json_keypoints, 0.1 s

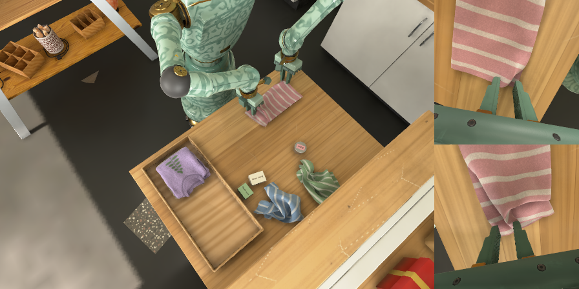R 489 -117 29, 21 7 -98, 98 6 21, 22. L 464 106 29, 22 -3 -98, -97 -8 -21, 22. Base. Camera 815 -543 1011, -28 20 -94, 61 79 -1
{"right": {"points": [464.6, -124.7, 146.6, 469.0, -118.1, 25.0, 509.9, -115.6, 33.9]}, "left": {"points": [438.2, 109.9, 145.9, 443.9, 104.4, 24.4, 484.8, 107.8, 33.4]}, "base": [0.0, 0.0, 0.000]}

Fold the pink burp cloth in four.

{"right": {"points": [464.8, -124.6, 147.4, 469.3, -118.1, 25.8, 510.3, -115.6, 34.7]}, "left": {"points": [437.9, 110.1, 146.7, 443.9, 104.7, 25.1, 484.8, 108.0, 34.2]}, "base": [-0.1, 0.0, 0.000]}
